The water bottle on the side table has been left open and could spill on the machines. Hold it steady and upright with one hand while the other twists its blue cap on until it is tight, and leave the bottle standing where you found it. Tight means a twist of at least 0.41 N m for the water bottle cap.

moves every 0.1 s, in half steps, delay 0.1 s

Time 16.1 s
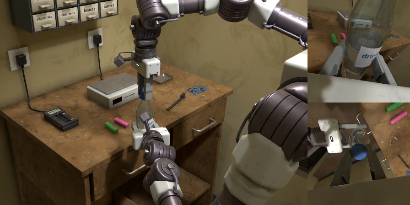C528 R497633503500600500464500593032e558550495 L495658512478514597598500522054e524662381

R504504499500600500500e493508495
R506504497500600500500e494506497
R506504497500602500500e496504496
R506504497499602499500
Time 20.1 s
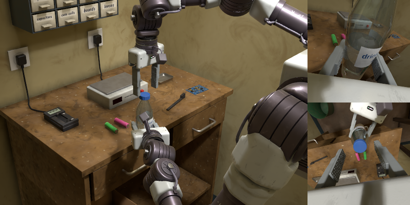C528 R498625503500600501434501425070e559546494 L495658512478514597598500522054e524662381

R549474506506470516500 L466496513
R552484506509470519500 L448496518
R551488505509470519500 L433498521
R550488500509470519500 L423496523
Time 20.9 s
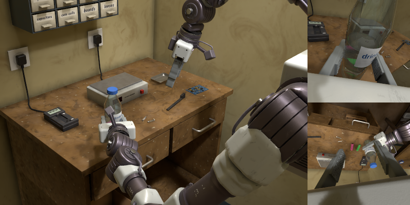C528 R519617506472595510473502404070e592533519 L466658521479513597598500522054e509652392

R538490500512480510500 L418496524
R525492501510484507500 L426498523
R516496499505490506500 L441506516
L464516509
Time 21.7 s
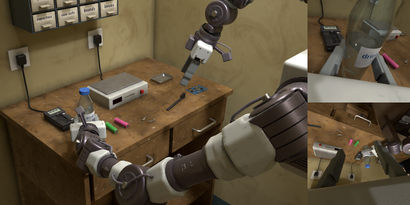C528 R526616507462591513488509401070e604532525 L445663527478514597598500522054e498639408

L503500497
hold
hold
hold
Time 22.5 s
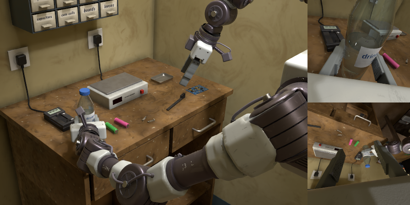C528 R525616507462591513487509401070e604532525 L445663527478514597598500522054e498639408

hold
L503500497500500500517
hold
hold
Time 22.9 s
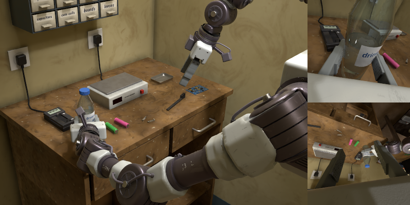C528 R525616507462591513487509401070e604532525 L445663527478514597598500522058e498639408

hold
hold
hold
L505496490500500500533
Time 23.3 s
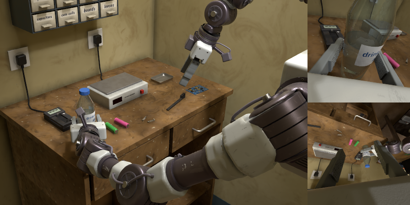C528 R525616507462591513487509401070e604532525 L445663527478514597598500522071e498639408

L508494476
L512492454e506524456
L515488434
R503498497 L519482417494500500500
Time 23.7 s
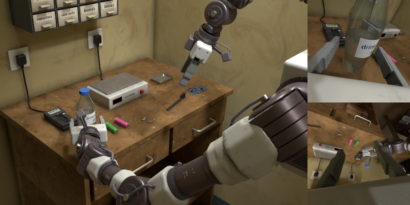C528 R525616507462591513487509401070e604532525 L447662520478514597598500522092e499642402

L522474409486500497500
L522466412479500495500
L518458426476502495500
L513460444476502495500
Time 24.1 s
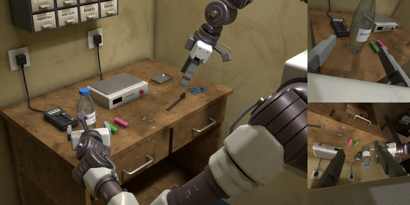C528 R526616507462591513487509401070e604532525 L451657501478526594597500523104e498645381

L510468461480500496500
L507480478487500498500
L503488492
Le501502507
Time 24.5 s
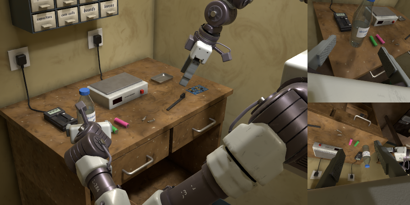C528 R525616507462591513487509401070e604532525 L453651494479538590597500522104e492638373

hold
hold
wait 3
L504498502
hold
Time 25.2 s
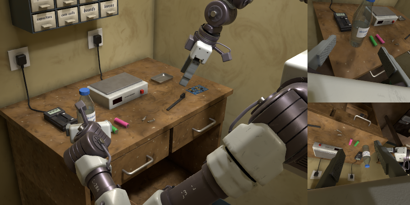C528 R525616507462591513487509401070e604532525 L453651494479538590598500522104e492639374

hold
hold
hold
hold
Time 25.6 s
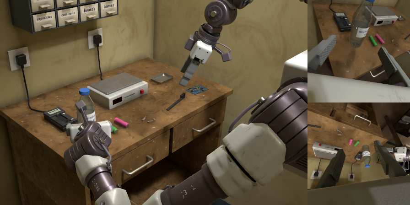C528 R525616507462591513487509401070e604532525 L453651494479538590598500522104e492639374

hold
hold
hold
hold
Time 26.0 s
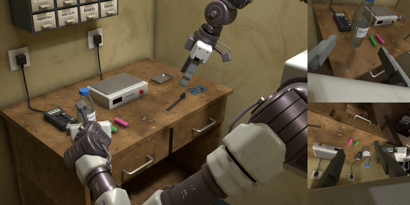C528 R525616507462591513487509401070e604532525 L453651494479538590598500522104e492639374

done
